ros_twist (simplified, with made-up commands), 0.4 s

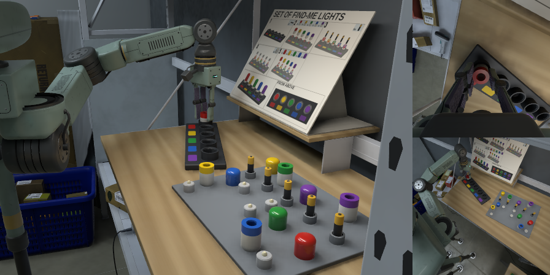R 654 286 58, 0 0 -100, 50 -87 0, 30. Base. Camera 426 -828 376, 19 92 -33, 98 -20 -1

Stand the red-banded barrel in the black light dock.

twist: {linear: {x: 0.000, y: 0.000, z: -0.003}, angular: {x: 0.00, y: -0.01, z: 0.00}}
gripper: {position: 0.045}
cmd_vel: {linear: {x: 0.000, y: 0.000}, angular: {z: 0.000}}
